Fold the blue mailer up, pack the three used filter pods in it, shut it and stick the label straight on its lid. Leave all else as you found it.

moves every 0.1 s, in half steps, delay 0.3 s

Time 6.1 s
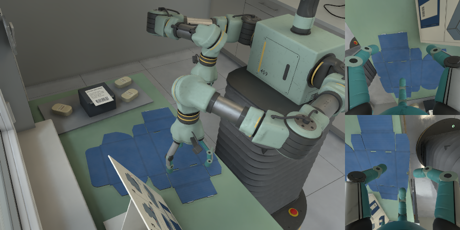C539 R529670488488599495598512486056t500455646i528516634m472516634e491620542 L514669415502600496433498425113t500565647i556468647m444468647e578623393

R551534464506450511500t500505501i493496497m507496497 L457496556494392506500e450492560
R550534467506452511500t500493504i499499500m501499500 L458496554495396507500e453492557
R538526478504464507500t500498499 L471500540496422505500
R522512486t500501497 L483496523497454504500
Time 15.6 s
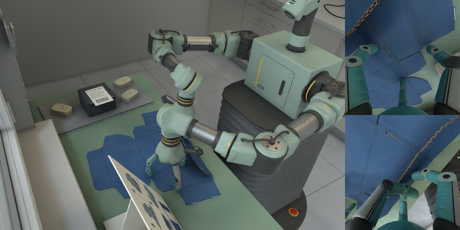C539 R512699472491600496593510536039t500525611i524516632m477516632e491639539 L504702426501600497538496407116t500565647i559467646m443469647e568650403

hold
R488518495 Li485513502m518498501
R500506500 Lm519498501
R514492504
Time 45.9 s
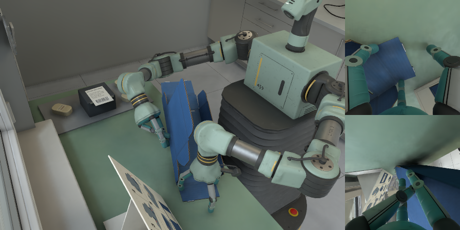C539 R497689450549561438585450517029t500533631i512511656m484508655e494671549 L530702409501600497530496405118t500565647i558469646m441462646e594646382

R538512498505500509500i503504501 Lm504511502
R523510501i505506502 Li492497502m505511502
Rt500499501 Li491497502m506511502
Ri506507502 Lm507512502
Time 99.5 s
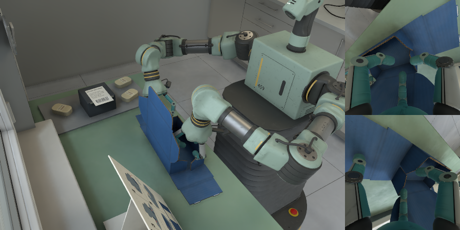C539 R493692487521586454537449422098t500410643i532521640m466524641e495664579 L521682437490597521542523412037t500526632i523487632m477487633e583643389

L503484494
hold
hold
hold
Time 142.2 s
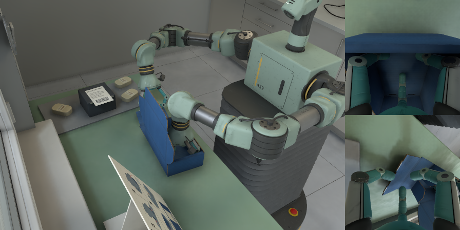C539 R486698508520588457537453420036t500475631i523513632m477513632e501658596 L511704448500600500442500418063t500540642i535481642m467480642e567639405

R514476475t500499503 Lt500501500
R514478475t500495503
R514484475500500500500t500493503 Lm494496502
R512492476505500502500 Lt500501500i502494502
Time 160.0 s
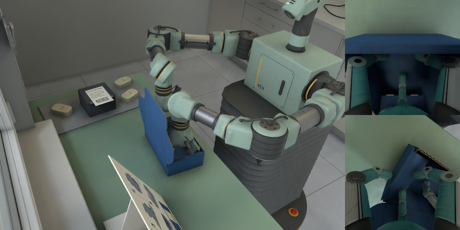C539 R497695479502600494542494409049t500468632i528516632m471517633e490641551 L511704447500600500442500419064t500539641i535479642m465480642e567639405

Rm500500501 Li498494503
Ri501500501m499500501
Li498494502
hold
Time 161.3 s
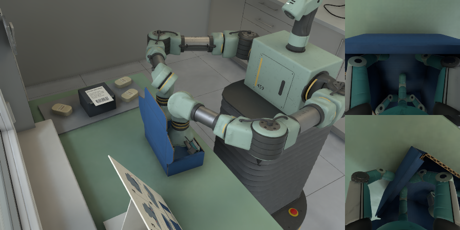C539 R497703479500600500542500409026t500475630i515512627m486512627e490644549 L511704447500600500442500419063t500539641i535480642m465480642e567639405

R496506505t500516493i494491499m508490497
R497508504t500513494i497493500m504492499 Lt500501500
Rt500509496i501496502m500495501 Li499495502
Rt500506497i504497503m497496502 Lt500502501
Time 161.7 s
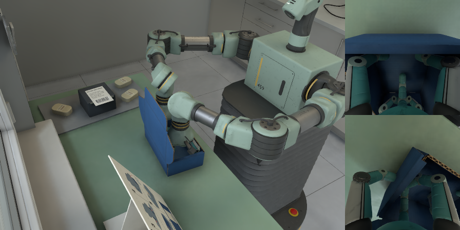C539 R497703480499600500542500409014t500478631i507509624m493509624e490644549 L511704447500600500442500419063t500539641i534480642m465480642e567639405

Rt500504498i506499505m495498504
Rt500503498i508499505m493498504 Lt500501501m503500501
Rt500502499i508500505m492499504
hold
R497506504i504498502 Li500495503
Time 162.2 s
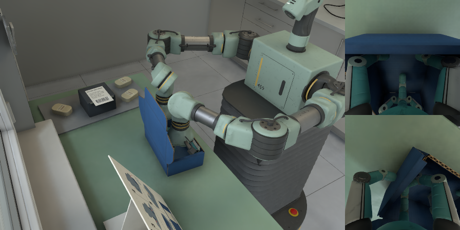C539 R497703480499600500542500409016t500478631i509510626m492510627e490644550 L511704447500600501442500419063t500539641i534480641m465480642e567639405

R498506505m497497502 Lt500502501
R497506506t500504500i500496501m499496501
R496506509
hold
R497508511 Lt500503501m504500501
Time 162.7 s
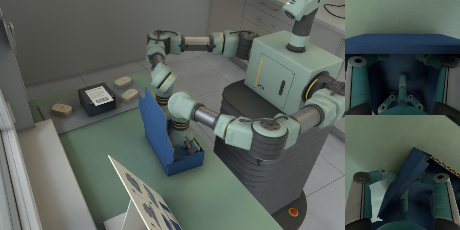C539 R496704480500600500542500409022t500478631i514512629m488512629e490644550 L511704447500600500442500418063t500539641i534480642m465480642e567639405

R496508509
R496508509
hold
Rt500503499m500494500 Lm504500500
hold
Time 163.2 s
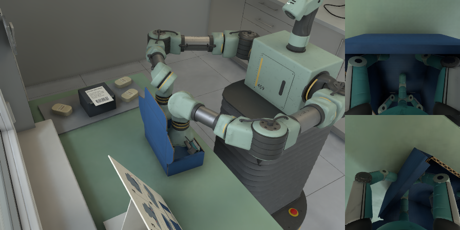C539 R496703480500600500542500409022t500480632i514513630m488513630e490644550 L511703447500600500442500418063t500539642i534480642m465480642e567639405

hold
Rt500504498i498493498m503492499 Li501495502
Rt500505498i496492498m504492498
R496508509
R497508511i496492497m504491497 Lt500502500
R497508511t500505497i496492497 Lm502500500
Rt500505498
Li501495503m502500501
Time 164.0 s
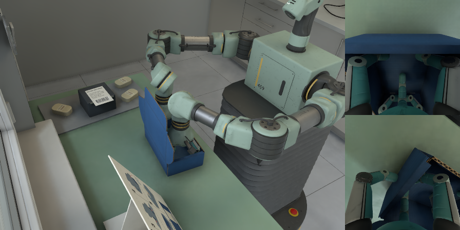C539 R496703480500600500542500409020t500481631i513513630m489513630e490644551 L511704447500600500442500418063t500539642i534480642m466480642e567639405

hold
R497506508 Lt500501501
hold
Lm501500501
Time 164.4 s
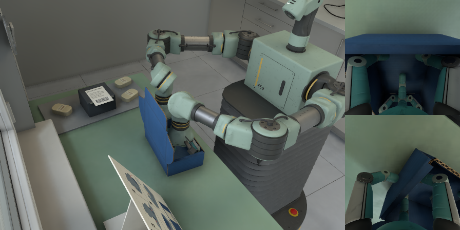C539 R496704481500600500542500409018t500483631i512512630m489512630e490645551 L511704447500600500442500418063t500539641i534480641m466480641e567639405

Li502495503
hold
Rt500505498i495492497m505491497 Lt500501500
R497504506t500506497i493491495m507490495 Lt500501500
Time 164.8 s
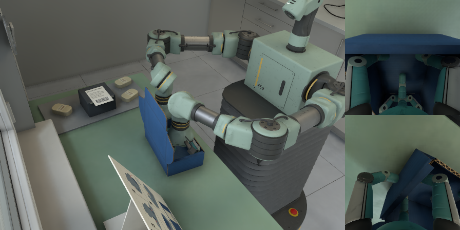C539 R496704481499600500542500409017t500483631i512512630m489512630e490645551 L511704447500600500442500418063t500539641i534480641m466480642e567639405

R497502506t500506497 Lt500499500
R498498505t500506498i494493496m506492496 Lm500500501
R499494503
R499492503t500506498m506493496
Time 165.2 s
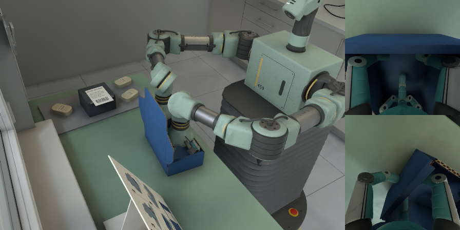C539 R496704481499600500542500409015t500484630i511511630m490511630e490645551 L511704447500600500442500418063t500539641i534480641m466480641e567639405

Ri494493496m507492495
Rt500507497i494493495m507492494 Li502496503m499500502
hold
Lt500499500
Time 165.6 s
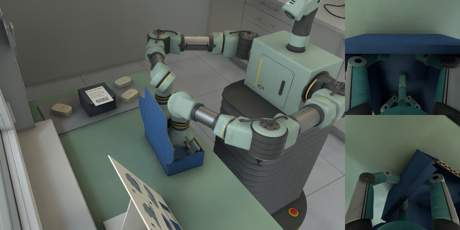C539 R496704482500600500542500409008t500486630i508508629m493508630e490644551 L511704447500600500442500418063t500539641i534480641m466480641e567639405

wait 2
R501498502
R501502502t500506497i496493496m505492495 Lt500498500m498500502
Rt500505498i497494497m504493496
hold
Ri498495498m503494497
Rt500504498 Li503496504m497499502
Lt500499499
hold
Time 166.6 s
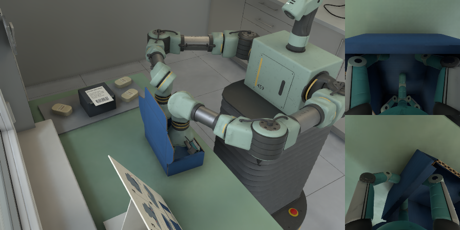C539 R496704482500600500542500409007t500487631i507508630m493508631e490644551 L511704448500600500442500419062t500538641i534480642m466480642e567639405

L503520501t500505505i507493507m493497506
L503502501t500515506i516488507m484491506
Rm502495498 L503476501t500522505i527481505m473485505
L506442503t500524502i532479502m469483502
L511404508498502501500t500515500i529482497m474486497
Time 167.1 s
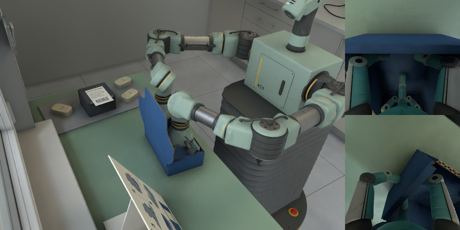C539 R496704482500600500542500409007t500487631i508508630m493508631e490644551 L511703448500600501442501418062t500538642i534480642m466480642e567639405

L516378517500510504500i512494496m498499498e511430503
L525380530500522504500t500494500i501501499m509505501
L533412546501540506500t500481499i482512501m526514503
L537444562502556508500t500470497i468522498m537520499
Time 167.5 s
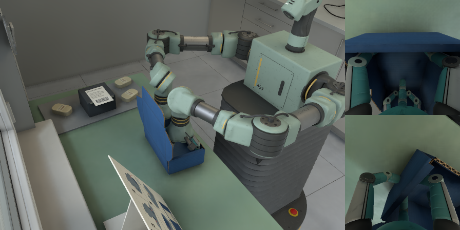C539 R495704481500600500542500409007t500486631i507508630m494508630e490644552 L511697448500600500442500419117t500561647i557465649m437464647e567634405

L539472574502566508500t500471495i462523495m538521495
L539486579500570509500t500517500i510494497m488493498
L539490581501570511500m476486500
L539492581499570512500i526485500m473485500
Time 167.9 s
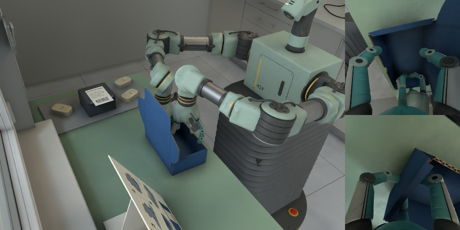C539 R496704482500600500542500409007t500486631i507508630m494508631e490645552 L515682454497600500429498429079t500545646i543475650m458476649e569625406

L540492581499570512500
L538494580498570513500
L533496580497566511500
L522502576497558511500
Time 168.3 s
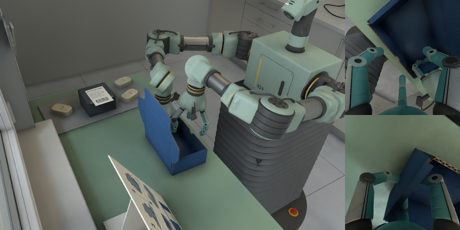C539 R496704482500600500542500409007t500486631i508508630m494508631e490645552 L520681466492600502409494460100t500559647i549471647m451471648e567623409

L503512571497540506500
L485518558500524504500
Ri499496498m501494498 L482518539
L488510520501504502500
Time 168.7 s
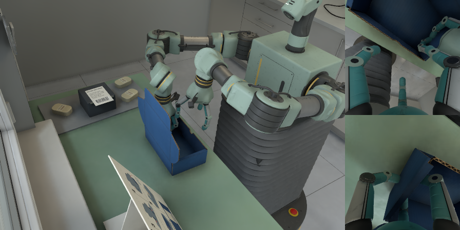C539 R496704482500600500542500409007t500486631i508508630m494508631e490645552 L525680479487599504401487495107t500562646i553469647m447469646e564621414

hold
hold
L503498501
hold
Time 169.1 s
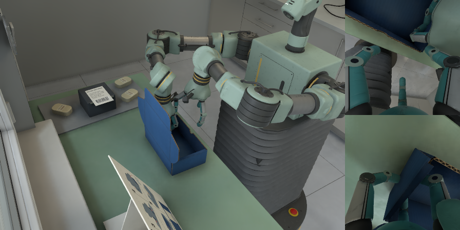C539 R495704482500600500542500409007t500486631i508508630m494508631e490644552 L523683486486599505401486505107t500562646i553469647m447469646e560623419

L503500501500498500500
L498510505500494500500
L497524511500488500500
L497530511
L498530505
L501528502
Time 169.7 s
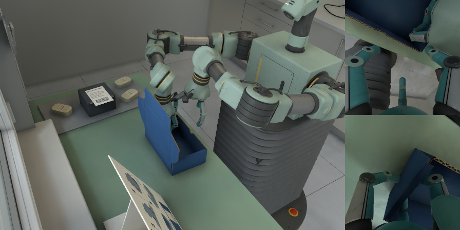C539 R496704482500600500542500409007t500486631i508508630m494508631e490644552 L523684487486599505401486504107t500562646i553469647m447469646e560623420

L503528501
L503526501
L502526499
L502526499500500496500
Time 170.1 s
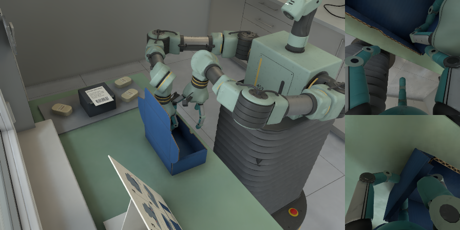C539 R495704482500600500542500409007t500486631i508508630m494508631e490644552 L522688488486599504401486500107t500562646i553469647m447469646e558626421

Lt500499501
hold
Rm501493497 Lt500498502
hold
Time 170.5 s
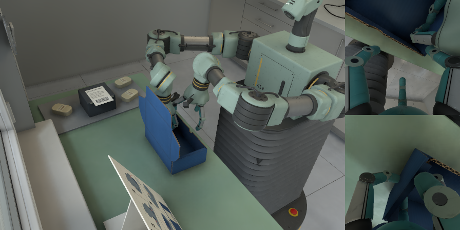C539 R496704482500600500542500409007t500486631i508507630m494508631e490645552 L522690488482598505402482500108t500563646i553469647m447469646e558628421

Lt500497502
hold
Rt500504499i499497499m501496498 L503518496t500493501i497502500m504502500
Rt500501500i500499500m500498500 L503506496t500487500i490506499m511506500
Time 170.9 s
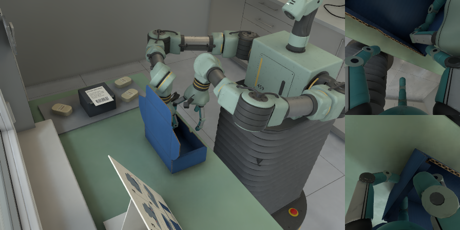C539 R496704482500600500542500409007t500486631i508507630m494508631e490645552 L522690488481598505402481500108t500563646i553469647m447469646e558628420

Rt500499500i501500500m499500500 L502494495i490506500m511506500
Rt500498500i502501500m498501500 L509478491t500488500i490506500m511506500
Rt500496500i503502500m496502500 L517466484t500489501i489506496m511506496
Rt500495500i504502500m495502500 L528456467t500491500i490506493m510506492
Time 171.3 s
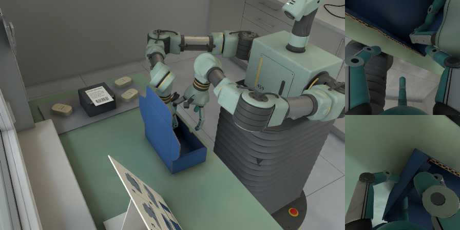C539 R496704482500600500542500409007t500486631i508507630m494508631e490645552 L522690488481598505402481500102t500561646i550471647m450471646e558628420

Rt500489500i511505501m485506501 L536450449t500494500i489506489m511507488
R504496498t500492501i511504502m486505501 L543450436t500490495i489506490m510506490
R503496496i509503502m490503501 L544454434t500488491i491506493m509505494
R504498495 L534466453t500489489i497502496m503502497
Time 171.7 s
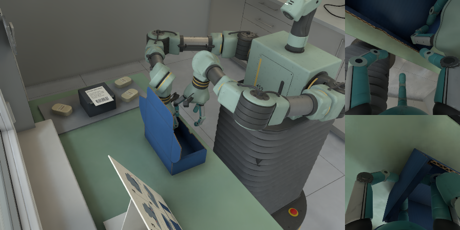C539 R495704482500600500542500409014t500482632i510509630m491510631e490645552 L523687486485599504401485500072t500549647i536479643m465479643e560625419

R504498495i503501501 L522480473t500488491i498501499m503502499
Lt500491494i498501499
Lt500494501i493504497m507504497
Lt500507505i499501500m501500500
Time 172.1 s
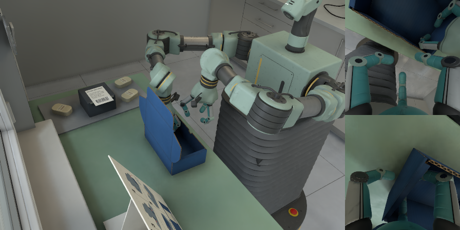C539 R496704481500600500542500409035t500474632i521513632m478514632e490645551 L529680476486599505401486500046t500536638i525486633m475486633e567620410

Lt500503500
Lt500500496
Lt500495496
hold
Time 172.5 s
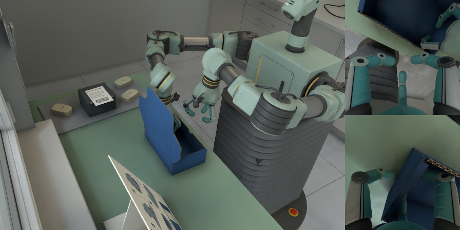C539 R496704481500600500542500409036t500474633i523513633m478514632e490645551 L530679475486599504401486500036t500529636i521488631m479488631e568620409

Lt500497500
hold
hold
R503496501
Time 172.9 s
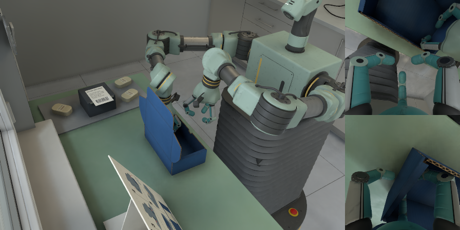C539 R496704481500600500542500409036t500474633i523513633m478514632e490645551 L530679475486599504401486500038t500528633i523487633m477487632e568620409

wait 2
R505470502t500493502i507504503m492504504 L505492475501498497500
R509442504t500490507i515508512m485508513 L510486450500496496500
R514414506t500479513i520511513m480511513 L512480428500494491500
R519400510t500483511m485508509 L514478420500494491500
R521390514 L515478417499494489500
R518388525m497501501 L515478417499494489500
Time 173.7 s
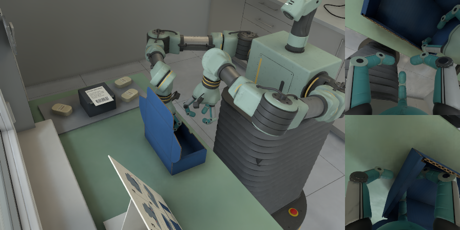C539 R496701482500600500542500409049t500468635i528517637m471517637e490643551 L530678473487599504401487499037t500527633i523487633m477487632e569619407

R497406554500498500500 L516478419500494491500
R471430586500494500500t500498500 L516478419500494491500
R445460618500492500500 L519478420501494493500
R429480635502492499500 L520478422499494494500
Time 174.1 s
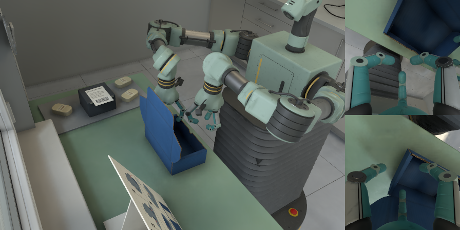C539 R499686483499600500542500409083t500452647i543525646m457525646e491633553 L532675460493600504400493496037t500527633i523487633m477487632e577617400

R422492643502492499500 L524478422500494496500
R417498643500490500500 L527478422
R412502642500490500500 L530480421502494499500
R409506641500490500500 L530480421
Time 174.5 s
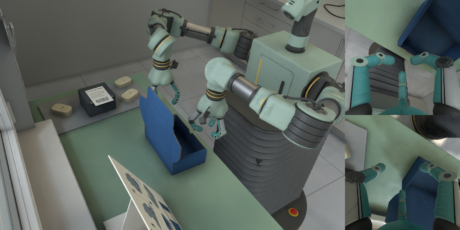C539 R492677499500600500545500411084t500450647i543525646m456525646e493628568 L535672447497600504400497493037t500527633i523487633m477487632e585616394

R406508638501492502500 L532480420502494499500
R405508636501490502500 L533480421502494499500
R403508637501490502500 L533480421503494501500
R403508637503490501500 L533480421501494502500
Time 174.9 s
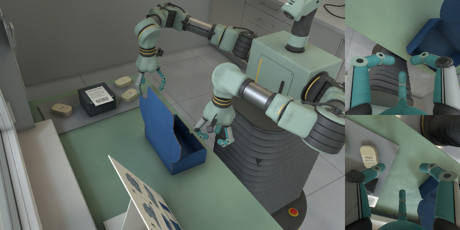C539 R480677518500600499549500413084t500450647i543525646m456525646e498629588 L538670437498600504400498490037t500527633i523487633m477487632e594615388

R405508636503490501500e521500536 L533482421501494502500
R408508630501492502500 L531482425501494502500
R433504596501494502500 L523486445
hold
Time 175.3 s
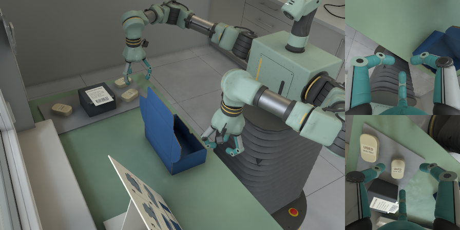C539 R463679542500600499554499416084t500450647i543525646m456525646e503631599 L543667423497600506401498487037t500527633i523487633m477487632e605614382

hold
hold
hold
hold
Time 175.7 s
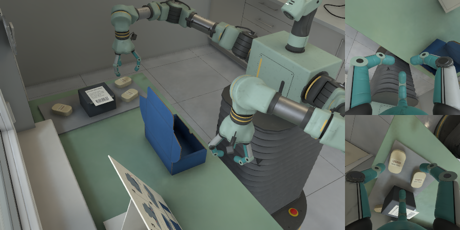C539 R452681558500600499556499417084t500450647i543525646m456525646e505631603 L547665414496600506401497484037t500527633i523487633m477487632e612614380

R497534504500482500500
R495568507500464500500
R494590510500462500500
R495586507500470500500
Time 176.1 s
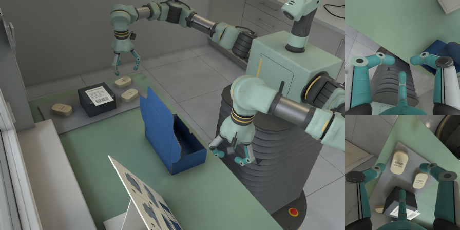C539 R450681559500600500557500418084t500450647i543525646m456525646e506631603 L547664413496600506401497484037t500527633i523487633m477487632e612614380

R500576504
R503564501
R503542501
R502522499 L504498498
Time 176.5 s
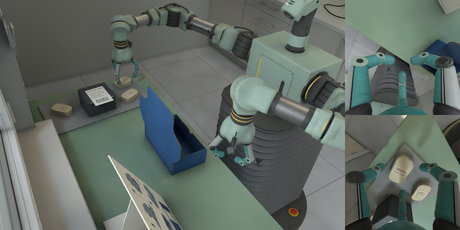C539 R449694561500600500571500429084t500450647i543525646m456525646e505635604 L547664413496600506401497484037t500527633i523487633m477487632e612614380

hold
hold
hold
Rt500504500i496498501m504498501
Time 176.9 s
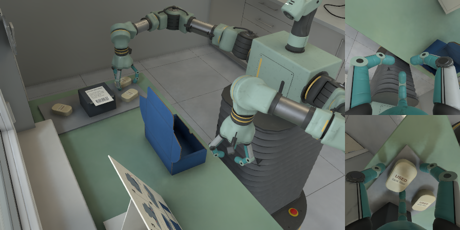C539 R449701561500600500572500431084t500450647i543525646m456525646e505639604 L547664413496600506401497484037t500527633i523487633m477487632e612614380

Rt500505500
Rt500505500i496498500m505498500
Rt500505498i496497498
Rt500505496i496497497m504498499
Rt500505495i496498496m504497497
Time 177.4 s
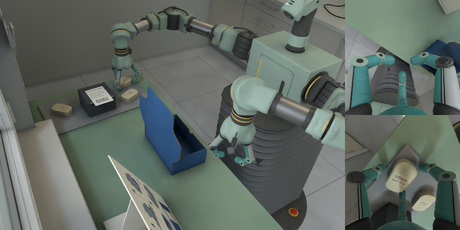C539 R449701561500600500572500431080t500453647i541524647m457524647e505639604 L547664413496600506401497484037t500527633i523487633m477487632e613614380

Rt500505494i495498494m504497497
Rt500505494i495498494m505497494
Rt500505494i495497494m505498494
Rt500503499i499499500m501500500
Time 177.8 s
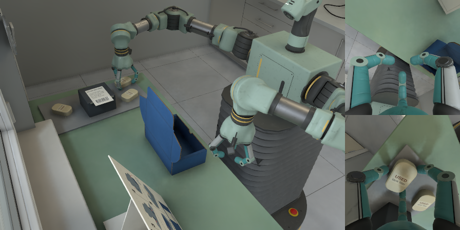C539 R449701561500600500572500431069t500459643i537521644m462522646e505639604 L547664413496600506401497484037t500527633i523487633m477487632e613614380

Rt500503502i496496500m504497501
Rt500507502i491494500m509494501
Rt500509500i488492497m512491498
Rt500510498m510493498
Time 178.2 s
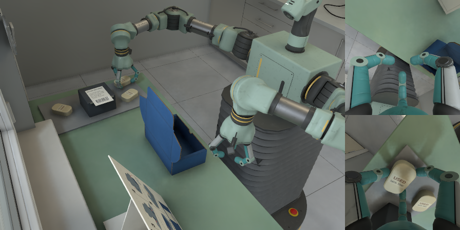C539 R449701561500600500572500431061t500462637i533520638m466521640e505639604 L547664413496600506401497484037t500527633i523487633m477487632e612614380

Rt500511495i491492495m508493496
Rm507493497
Ri492491496
hold
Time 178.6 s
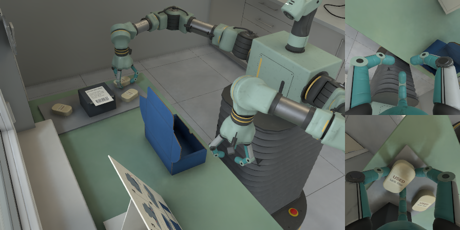C539 R449701561500600500572500431057t500462641i530519640m469519642e505639604 L547664413496600506401497484037t500527633i523487633m477487632e613614380

hold
hold
R503494501i493491497m506493497
R503482501
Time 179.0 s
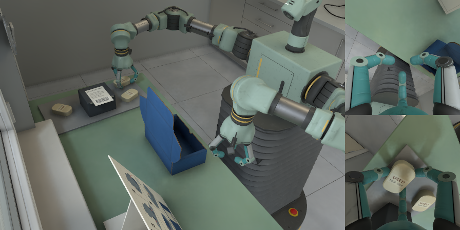C539 R449701561500600500572500431056t500462640i530519639m469518642e505639604 L547664413496600506401497484037t500527633i523487633m477487632e613614380

R503462501
R502422499i494490497
R506388494
R524376469
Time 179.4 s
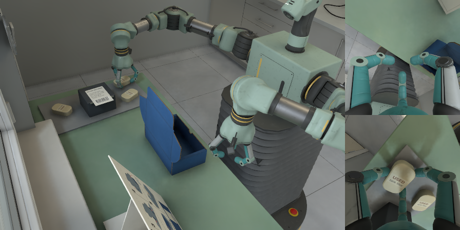C539 R449701561500600500572500431057t500462640i530519639m469518642e505639604 L547664413496600506401497484037t500527633i523487633m477487632e613614380

R547386439500504500500m505492498
R572420405500508500500
R589452383500510500500e484474465
R602478367500512500500e476484454
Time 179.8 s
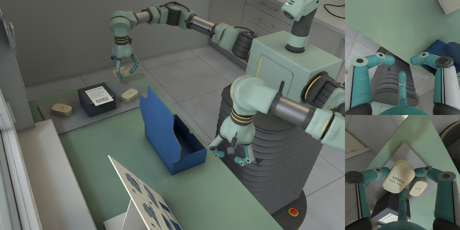C539 R450685559500600500572500431057t500462640i530518639m469518642e505634603 L547664413496600506401497484037t500527633i523487633m477487632e613614380

R607488360500512500500e472484442
R609492359500512500500e466492432
R609494359500512500500i495490497m504493498e462492416
R606494358499512498500
